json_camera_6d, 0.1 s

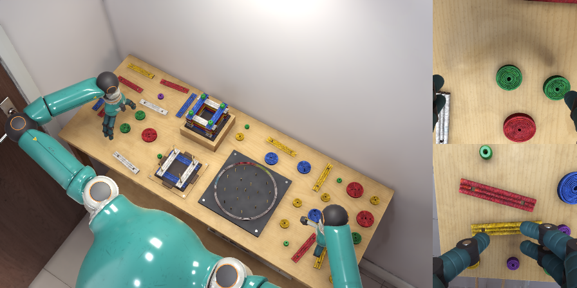R 326 310 1563, 2 47 88, 41 -81 42, 32, tips 0 -25 146, 12 24 147, -12 24 147. L -347 -85 1812, 2 48 88, 54 -74 40, 126, tips 0 74 145, 12 -72 147, -12 -73 147. Base. Camera 1612, -2 -48 -88
{"right": {"position": [0.326, 0.310, 1.563], "rotation": [-0.912, -0.353, 0.209, 0.410, -0.810, 0.420], "gripper": 0.032, "thumb": [0.000, -0.025, 0.146], "index": [0.012, 0.024, 0.147], "middle": [-0.012, 0.024, 0.147]}, "left": {"position": [-0.347, -0.085, 1.812], "rotation": [-0.839, -0.470, 0.275, 0.545, -0.738, 0.398], "gripper": 0.126, "thumb": [0.000, 0.074, 0.145], "index": [0.012, -0.072, 0.147], "middle": [-0.012, -0.073, 0.147]}, "base": [0.000, 0.000, 0.000]}

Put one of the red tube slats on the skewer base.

{"right": {"position": [0.327, 0.310, 1.563], "rotation": [-0.912, -0.353, 0.210, 0.410, -0.809, 0.420], "gripper": 0.032, "thumb": [0.000, -0.025, 0.146], "index": [0.012, 0.023, 0.147], "middle": [-0.012, 0.023, 0.146]}, "left": {"position": [-0.378, -0.123, 1.834], "rotation": [-0.838, -0.474, 0.269, 0.545, -0.739, 0.395], "gripper": 0.126, "thumb": [0.000, 0.074, 0.145], "index": [0.012, -0.072, 0.147], "middle": [-0.012, -0.073, 0.147]}, "base": [0.000, 0.000, 0.000]}
